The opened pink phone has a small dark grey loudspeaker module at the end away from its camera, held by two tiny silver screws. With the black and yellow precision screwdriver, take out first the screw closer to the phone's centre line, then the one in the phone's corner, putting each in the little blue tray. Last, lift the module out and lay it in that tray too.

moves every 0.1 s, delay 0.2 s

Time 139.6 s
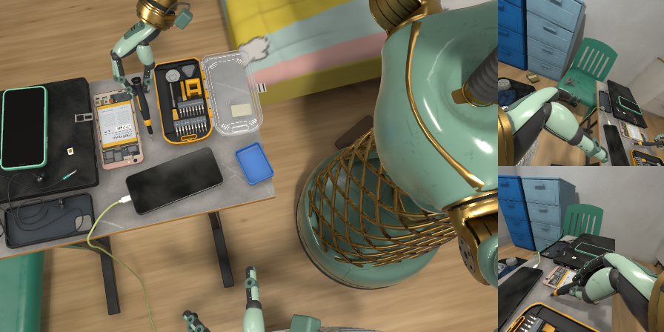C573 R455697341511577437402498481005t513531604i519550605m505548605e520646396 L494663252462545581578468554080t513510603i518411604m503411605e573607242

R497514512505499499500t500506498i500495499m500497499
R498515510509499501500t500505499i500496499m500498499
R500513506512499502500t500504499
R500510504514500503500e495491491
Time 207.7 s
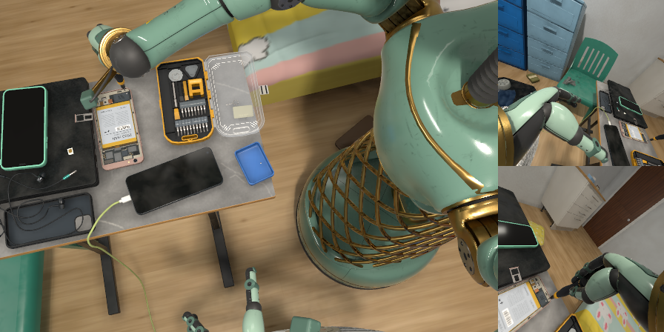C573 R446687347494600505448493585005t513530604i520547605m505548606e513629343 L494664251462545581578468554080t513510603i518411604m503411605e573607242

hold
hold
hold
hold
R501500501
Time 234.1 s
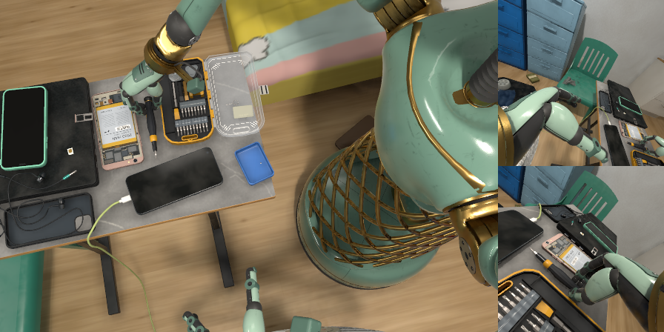C573 R456712339503599486402500479011t513526605i520549605m506550606e511629364 L494664252462545581578468554080t513510603i518411604m503411605e572607242

Ri500502500
Ri500501500
hold
R502497500t500498500
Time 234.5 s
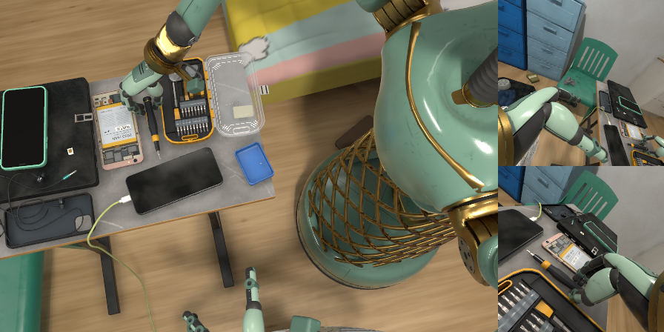C573 R456713339503599486402500479014t513525605i520552605m506553606e511629364 L494664252462545581578468554080t513510603i518411604m503411605e573607242

R502493500
R501488500
R501484500t500501500m500501499
R501481500t500502500
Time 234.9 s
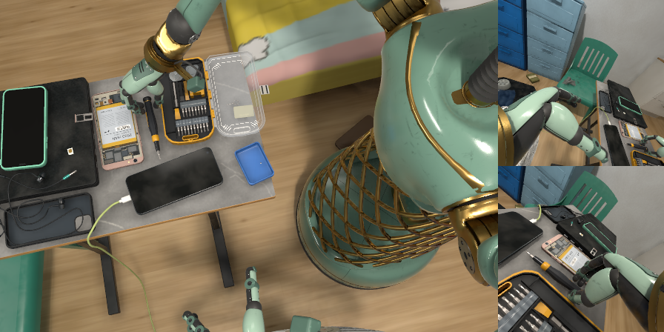C573 R456710339503599486402500479016t513523605i520552605m506553606e513627365 L494663252462545581578468554080t513510603i518411604m503411605e573607242

R501480500i500501500m500500499
R501484500
R501489500
R501494500
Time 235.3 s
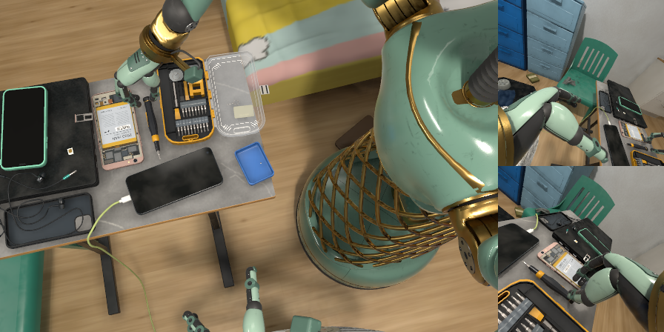C573 R456702339503599486402500479015t513525605i520552605m506553605e516623368 L494663252462545581578468554080t513510603i518411604m503411605e573607242

hold
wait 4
R501500501
hold
hold
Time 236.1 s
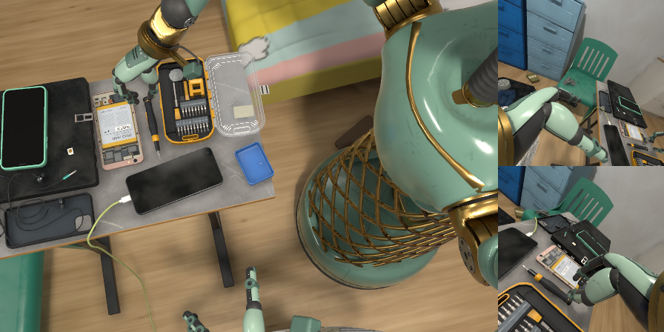C573 R456700339503599486402500479015t513525605i520553605m506553605e516623368 L494663252462545581578468554080t513510603i518411604m503411605e573607242

hold
Rt500499500i500502501
Rt499492501i499511502m499494497
Rt499479502i497523502m498485481
Rt500470500i494530499m499483466
Rt501472497i495525496m500492467
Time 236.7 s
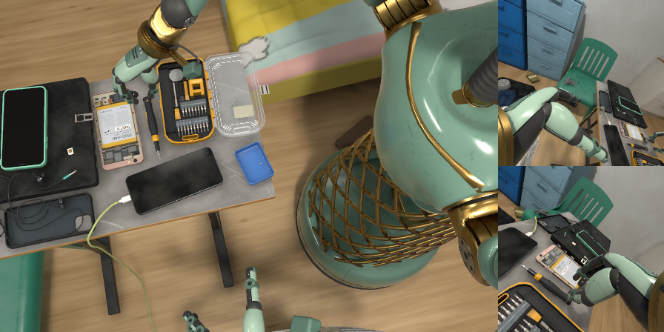C573 R456700339503599486402500479020t513521605i520559607m505549603e516623368 L494663252462545581578468554080t513510603i518411604m503411605e573607242

Ri496514496m500499478
Ri497505498m501501490
Rt500497499m501500495
Rm501500498
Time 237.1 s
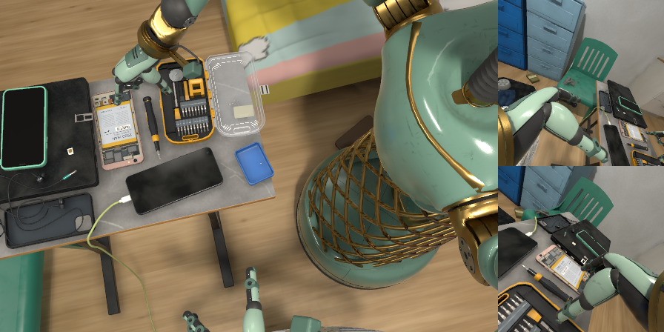C573 R456700339503599486402500479057t513491604i514585605m504537566e516623368 L494663252462545581578468554080t513510603i518411604m503411605e573607242

R500501502501502500500t500507501i500493498
R498503503502506500500t500511498i500488493
R495504505502510500500t500514492i500487489
R492505507503514500500t499512487i500489488
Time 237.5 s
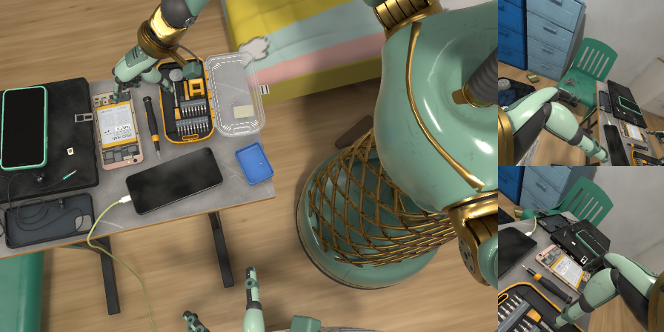C573 R455701340503599487402501481053t513494604i513582605m505537563e516622366 L494663252462545581578468554080t513510603i518411604m503411605e573607242

R491506508504516500500t500511489i501490493
R491507508504517500500t500511493i501490497
R490506508505518501500t501510497i501490499
R490506509505518501500t501512499i501488500
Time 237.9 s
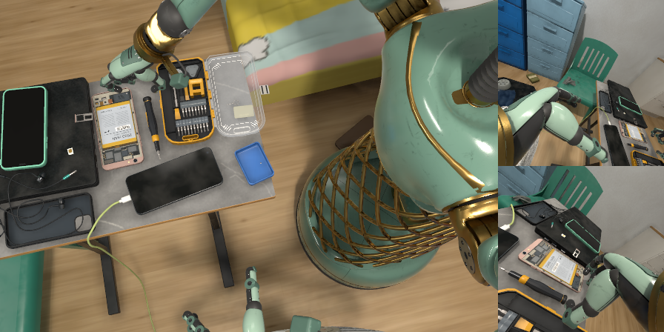C573 R451703343501600492400501503029t513510592i513566592m505537563e515623353 L494664252462545581578468554080t513510603i518411604m503411605e573607242

R491506508504516500500t501510500i501488500
R492506507503514500500i501495500
R494507506503510500500t501504500i501495500
R497510504502506500500t500505500
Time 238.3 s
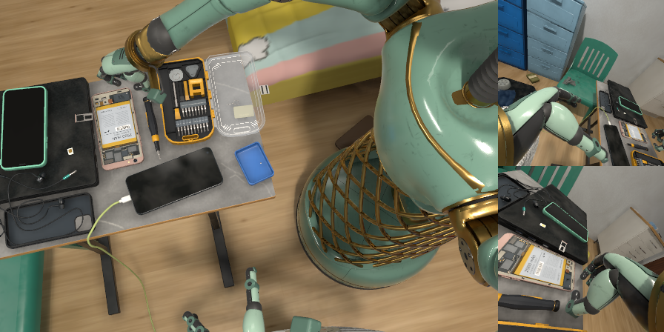C573 R447706347500600498404501528009t514523591i515552592m505537563e513629343 L494664251462545581578468554080t513510603i518411604m503411605e573607242

R500512502501503501500t499496499i500497499
R501512501t500499498i501495498m500500497
R501509501500500500500t500502500i499500500m499500500
Rt501503501i500501501
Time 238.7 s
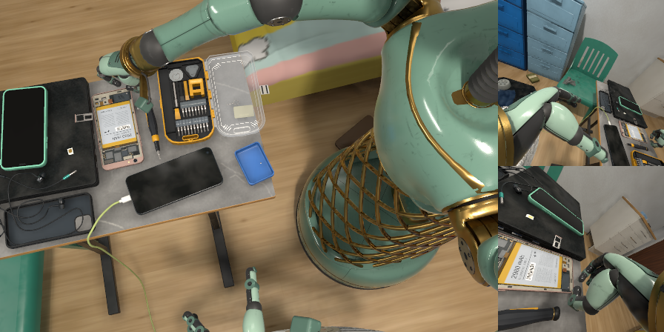C573 R445711348500600501407499536005t514525590i515549591m505537563e511634340 L494664252462545581578468554080t513510603i518411604m503411605e573607242

Rt500503501m500500501
Rt500500499i500500499
Rt500502498i500497498m500500499
Rt500502500i500501500m500500501
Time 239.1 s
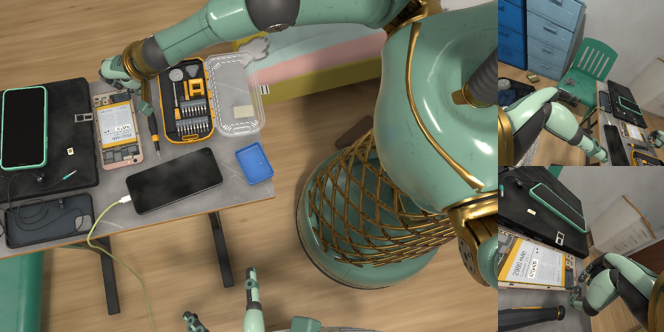C573 R445712348500600500407500536001t515528590i516548591m505537562e511634340 L494664252462545581578468554080t513510603i518411604m503411605e573607242

Ri500501501m500500501
R501502500
R500504500
R500505501
R501506501
R501504501
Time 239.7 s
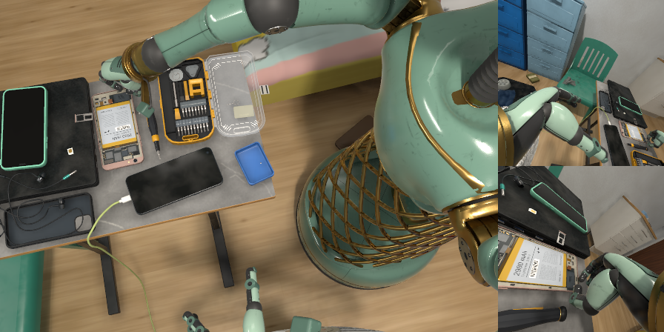C573 R445714348500600500407500536001t515529591i515549592m505537563e510636340 L494664252462545581578468554080t513510603i518411604m503411605e573607242

hold
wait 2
R501501500
R501502500
R501502501
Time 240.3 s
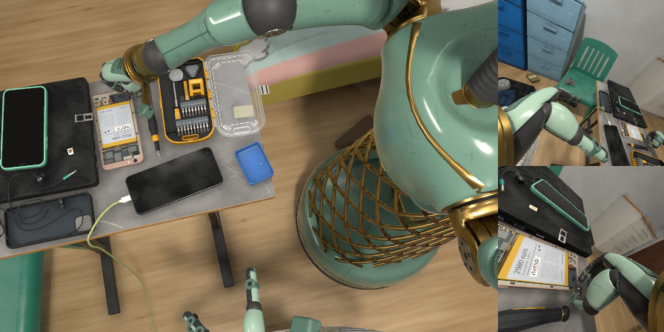C573 R445715348500600500407500536001t515529591i515549592m505537563e510637340 L494664252462545581578468554080t513510603i518411604m503411605e573607242

R501501501
R501501501
hold
hold
hold
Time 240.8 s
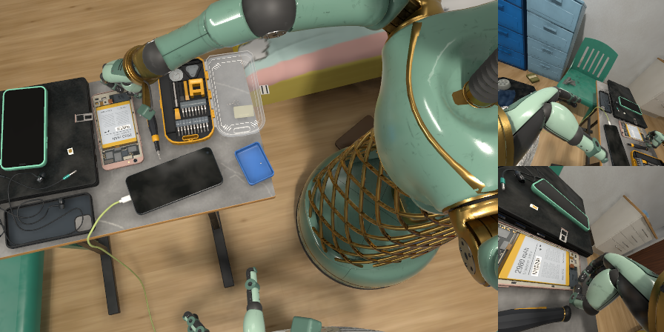C573 R445716348500600500407500536001t515529591i515549592m505537563e510637340 L494664251462545581578468554080t513510603i518411604m503411605e573607242

hold
R501500501t500504500i500495500
hold
Rt500504500i500495500
Rt500504500i501496500
R501499500t500501500
Rt500501499i500498499m500500499
